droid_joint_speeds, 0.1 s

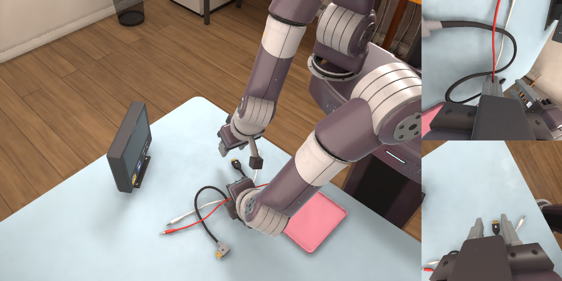R joints -9 6 61 93 -42 33 146, 345 -229 56, -5 -38 -92, -99 15 0, 41. L joints -22 50 27 76 64 49 -38, 418 -116 37, -24 -64 -73, -2 -75 66, 3. Torso joints 695. Base. Camera 741 242 762, -38 -55 -74, -81 58 -1

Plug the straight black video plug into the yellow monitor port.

[-0.04, 0.21, 0.02, -0.09, 0.35, -0.31, -0.07, 0.65, 0.00, 0.00, 0.00, 0.00, 0.00, 0.00, 0.00, 1.00, 0.000, 0.000, 0.000, 0.00]
